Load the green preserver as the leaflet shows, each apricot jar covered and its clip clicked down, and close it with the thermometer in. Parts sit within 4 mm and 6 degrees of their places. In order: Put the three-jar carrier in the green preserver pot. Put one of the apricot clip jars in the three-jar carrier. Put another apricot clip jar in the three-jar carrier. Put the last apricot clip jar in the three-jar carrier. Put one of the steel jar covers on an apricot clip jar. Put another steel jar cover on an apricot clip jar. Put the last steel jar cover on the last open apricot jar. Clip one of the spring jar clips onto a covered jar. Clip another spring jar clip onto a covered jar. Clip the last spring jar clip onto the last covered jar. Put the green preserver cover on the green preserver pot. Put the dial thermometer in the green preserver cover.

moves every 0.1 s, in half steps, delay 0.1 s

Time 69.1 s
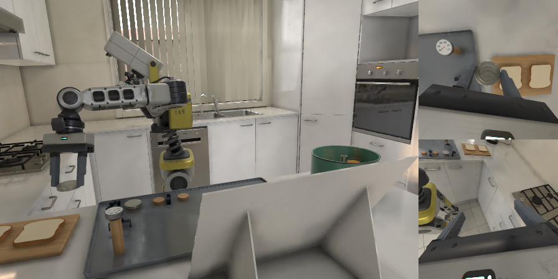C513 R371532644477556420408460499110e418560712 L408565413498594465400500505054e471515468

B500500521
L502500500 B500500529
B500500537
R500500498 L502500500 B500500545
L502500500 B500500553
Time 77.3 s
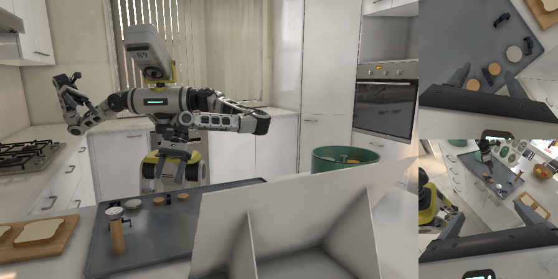C513 R369533542566556449468460414110e323560611 L457587469469584455417499556076e544549512

L424510510498524502500
L448508507496518501500
L472504504498510500500
hold
hold
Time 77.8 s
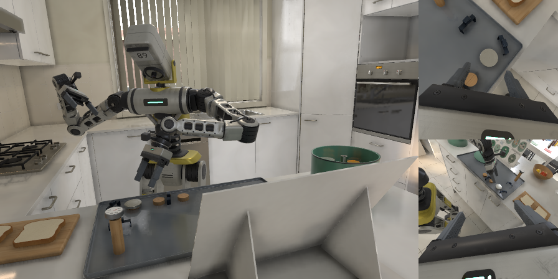C513 R369532542566556449468460414110e323560610 L440589471460582460430500571076e532553505

hold
hold
L492512492
L484524483
L479534478498500500500
L476538477
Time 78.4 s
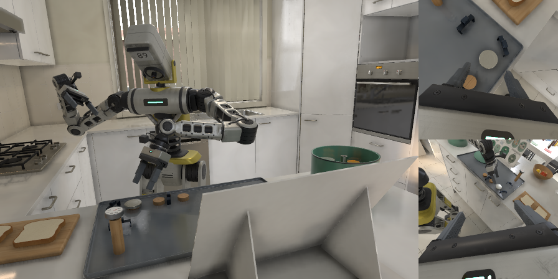C513 R369532542566556449468460414110e323560611 L438592469459582460430500571076e530554505

L476538477
L478534476
L481530480
L484524485
L490514492
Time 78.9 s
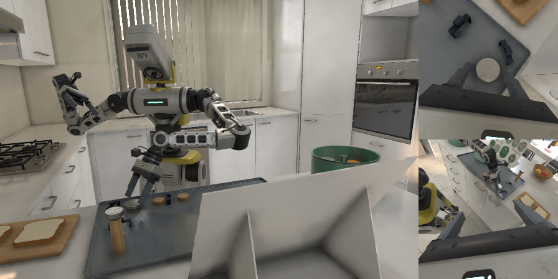C513 R369532542566556449468460414110e323560611 L432601463459582460430500571076e524559504

hold
hold
L502500500500500500460
L502500500500500500460
L500500500500500500460
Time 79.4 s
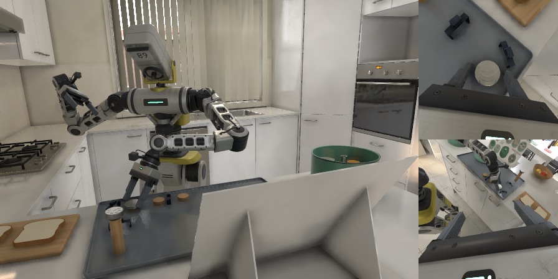C513 R369532542566556449468460414110e323560611 L431603462459582459430500571059e523560503

L500500500500500500490
L500500500500500500490
L500500500500500500490
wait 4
L500478500
L504456499500498500500
L524438499500492500500e519468494
L549434499500482500500e535464500
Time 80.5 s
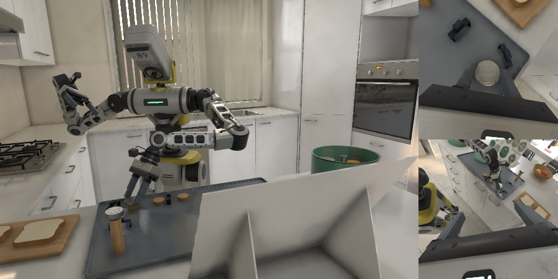C513 R369532542566556449468460414110e323560611 L431598462459582459429500571054e523558503

L576440500500472500500
L594456500500466500500
L602464500500464500500
L604466500502462500500
L604466500502462500500
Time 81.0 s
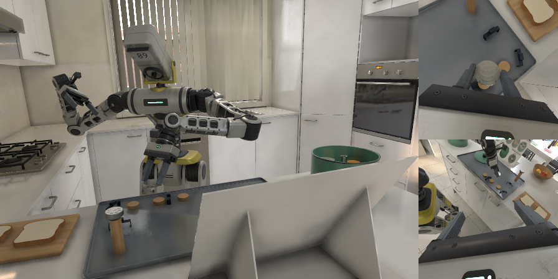C513 R369532542566556449468460414110e322561610 L451584462470581450414500551054e537550507

L604466500500462500500
L604466500500462500500
L604466500500462500500
L605466501500462500500
L605468503500462498500
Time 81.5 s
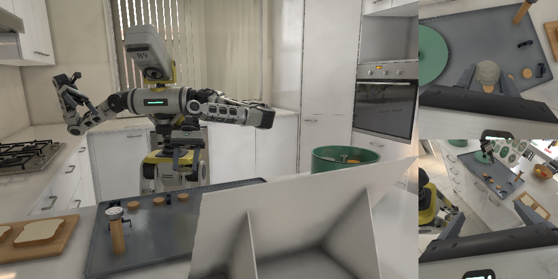C513 R369532542566556449468460414110e322561610 L479575462489582443402499519054e552543518

L604470506502462500500
L604472506502462500500
L606474507500464500500
L606478509500464500500
L605480512500462500500
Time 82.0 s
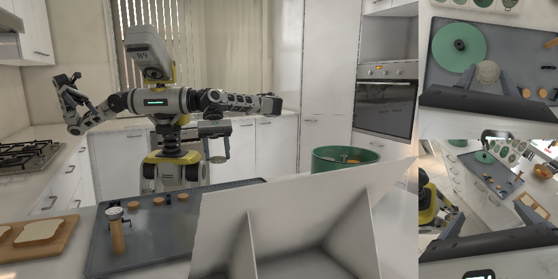C513 R369532542566556449468460414110e322561610 L507567463509582443401500484054e562534533

L605482514500462498500
L606484516500462498500
L604488518500462500500
L604490518502462500500
L605492520502464500500e508484543
